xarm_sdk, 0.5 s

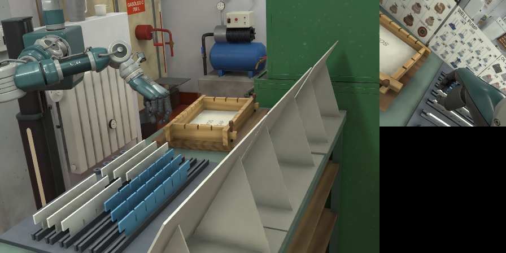R 478 -397 132, -2 -1 -100, 95 -31 -1, 12, tips 15 34 124, 23 61 125, 7 61 125, -10 41 66, -21 39 59. Base. Camera 719 -1637 551, -11 94 -34, 99 9 -7
arm.set_servo_cartesian([477.7, -396.8, 132.4, -179.3, 1.1, 72.2])
arm.set_gripper_position(109)
arm.move_thumb(15.2, 33.6, 124.2)
arm.move_index(23.1, 61.1, 124.9)
arm.move_middle(6.6, 60.7, 124.8)
arm.move_ring(-9.8, 40.6, 65.7)
arm.move_little(-21.2, 39.3, 59.0)
base.move(0.0, 0.0, 0.0)

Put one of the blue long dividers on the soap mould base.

arm.set_servo_cartesian([473.1, -519.1, 132.7, -179.4, 0.3, 70.6])
arm.set_gripper_position(108)
arm.move_thumb(15.3, 32.8, 124.1)
arm.move_index(23.8, 59.4, 125.5)
arm.move_middle(6.6, 61.0, 125.2)
arm.move_ring(-9.7, 40.0, 66.3)
arm.move_little(-21.4, 39.0, 60.1)
base.move(0.0, 0.1, 0.0)
